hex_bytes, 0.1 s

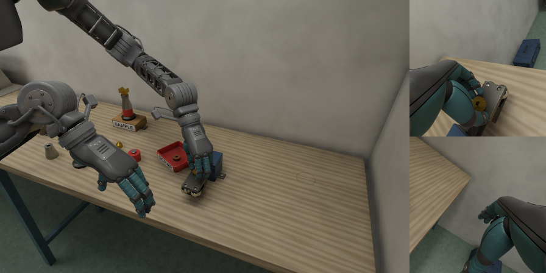R -165 397 383, 0 100 0, 92 0 -40, 96, tips 15 -12 123, 21 106 124, 4 106 125, -13 107 122. L -29 517 587, 0 100 -1, -52 1 86, 32, tips 15 -23 124, 24 -70 126, 6 -71 126, -10 -40 66. Base. Camera 597, 0 56 83, 100 1 0

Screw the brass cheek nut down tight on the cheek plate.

8008008008008008000008008008008008008008008008008008008008037FE80280580659FA8D800800800800800800800800800800800800800800800
